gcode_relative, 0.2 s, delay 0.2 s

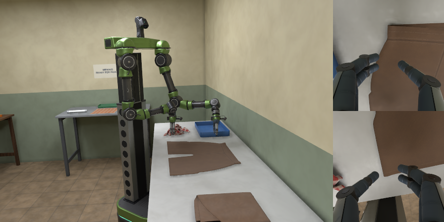R 227 119 103, 0 0 -100, 48 -88 0, 38, tips 0 -28 146, 12 27 146, -12 27 146. L 557 257 105, 0 0 -100, 50 -86 0, 38, tips 0 28 145, 12 -27 147, -12 -27 147. Base. Camera 1356 -1509 709, -58 79 -21, 81 58 -4

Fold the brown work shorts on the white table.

T1 G91 G1 X0.8 Y-0.3 Z-6.5 A0.0 B0.0 C0.0 S37.9
T2 G91 G1 X-0.2 Y-0.2 Z-7.1 A0.0 B0.0 C0.0 S37.7
